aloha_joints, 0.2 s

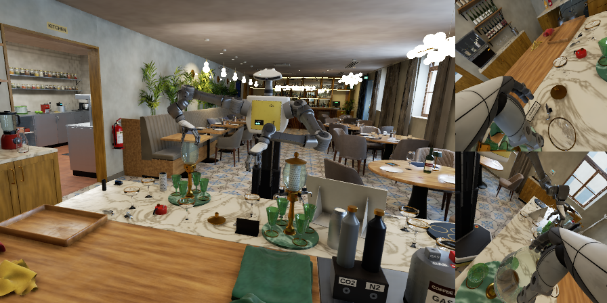R joints 76 94 -84 105 137 -62 -76, 514 -427 391, -1 -1 -100, 4 100 -1, 90, tips 10 -4 134, 26 101 136, 7 105 135, -11 101 131. L joints 53 35 -62 111 34 -75 56, 637 23 299, 0 0 -100, -91 42 0, 77, tips 11 -4 134, 26 -97 136, 7 -98 135, -11 -44 71. Torso joints 924. Base. Camera 2117 298 702, -94 -28 -21, -29 96 3
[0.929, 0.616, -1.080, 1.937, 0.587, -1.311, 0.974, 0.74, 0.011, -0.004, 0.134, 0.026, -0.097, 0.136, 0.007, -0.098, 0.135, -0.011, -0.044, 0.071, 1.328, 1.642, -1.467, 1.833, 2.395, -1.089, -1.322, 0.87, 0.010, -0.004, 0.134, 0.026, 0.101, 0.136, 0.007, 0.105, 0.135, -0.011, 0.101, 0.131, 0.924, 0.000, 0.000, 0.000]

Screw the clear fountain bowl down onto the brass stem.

[0.929, 0.614, -1.081, 1.933, 0.587, -1.310, 0.973, 0.75, 0.011, -0.004, 0.134, 0.026, -0.097, 0.136, 0.007, -0.098, 0.135, -0.011, -0.043, 0.071, 1.370, 1.748, -1.565, 2.018, 2.215, -0.761, -0.854, 0.73, 0.009, 0.025, 0.135, 0.024, 0.083, 0.136, 0.006, 0.095, 0.135, -0.011, 0.096, 0.132, 0.924, 0.000, 0.000, 0.000]
